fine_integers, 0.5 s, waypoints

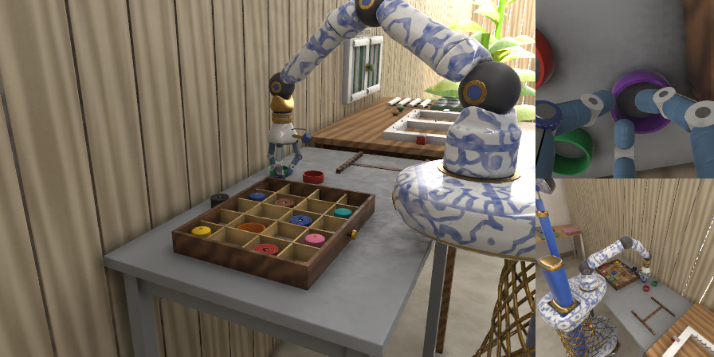R 534 -260 48, -1 0 -100, 87 49 -1, 21, tips 0 -18 147, 16 9 146, -16 9 147. Base. Camera 278 988 458, 22 -92 -32, -97 -23 -2
53445,-25982,4772,-15809,-27096,62,2058,0,-1792,14655,1608,936,14632,-1602,893,14674,0,0,0

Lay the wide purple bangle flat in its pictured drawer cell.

53245,-26106,2825,-15866,-27192,49,1051,0,-1688,14668,1069,683,14636,-907,551,14685,-5,4,1
